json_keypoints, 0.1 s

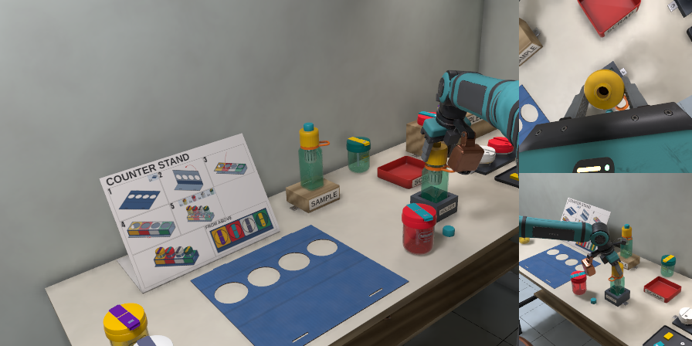R 651 -349 980, 38 -10 -92, -26 -97 0, 57. Camera -263 613 1534, 83 -38 -41, -46 -88 -10
{"arm": {"points": [605.5, -336.3, 1090.7, 660.8, -311.7, 980.2, 640.8, -385.9, 980.3]}}

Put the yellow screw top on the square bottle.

{"arm": {"points": [605.1, -335.6, 1090.2, 662.2, -304.4, 979.8, 638.8, -391.2, 979.8]}}
